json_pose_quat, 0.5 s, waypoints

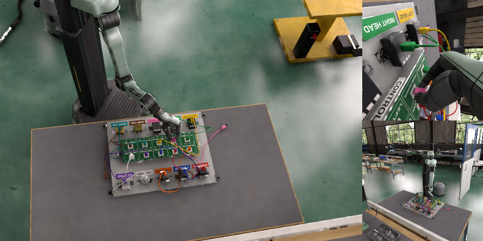R 631 -326 864, 38 -58 -73, 84 55 0, 2, tips 20 43 148, 21 73 150, 8 54 75, -14 52 68. Base. Camera 901 -1220 2754, -13 47 -87, 92 39 8
{"arm": {"position": [0.631, -0.326, 0.864], "rotation": [0.325, 0.441, 0.818, -0.177], "gripper": 0.002, "thumb": [0.020, 0.043, 0.148], "index": [0.021, 0.073, 0.150], "middle": [0.008, 0.054, 0.075], "ring": [-0.014, 0.052, 0.068]}, "base": [0.000, 0.000, 0.000]}

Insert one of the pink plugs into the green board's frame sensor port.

{"arm": {"position": [0.635, -0.328, 0.882], "rotation": [0.326, 0.458, 0.817, -0.131], "gripper": 0.005, "thumb": [0.020, 0.040, 0.148], "index": [0.021, 0.075, 0.149], "ring": [-0.013, 0.051, 0.068]}, "base": [0.000, 0.000, -0.001]}
